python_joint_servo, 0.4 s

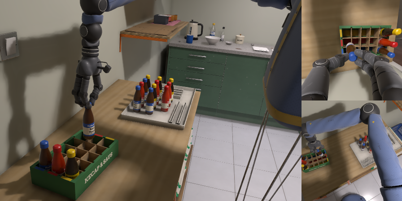R joints 96 16 -108 92 -69 5 85, 780 51 241, 1 8 -100, 15 99 8, 13, tips 0 -18 175, 15 16 177, -15 18 177. Torso joints 921. Base. Camera 288 879 663, 26 -88 -39, -95 -31 7
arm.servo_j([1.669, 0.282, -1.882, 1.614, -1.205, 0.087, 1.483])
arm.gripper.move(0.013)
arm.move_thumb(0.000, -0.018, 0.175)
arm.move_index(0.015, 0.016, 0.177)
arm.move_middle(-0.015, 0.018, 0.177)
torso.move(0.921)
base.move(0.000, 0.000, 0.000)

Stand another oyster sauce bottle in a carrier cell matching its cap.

arm.servo_j([1.659, 0.108, -1.883, 1.409, -1.198, 0.141, 1.417])
arm.gripper.move(0.000)
arm.move_thumb(0.000, 0.007, 0.163)
arm.move_index(0.015, -0.004, 0.168)
arm.move_middle(-0.015, -0.002, 0.168)
torso.move(0.923)
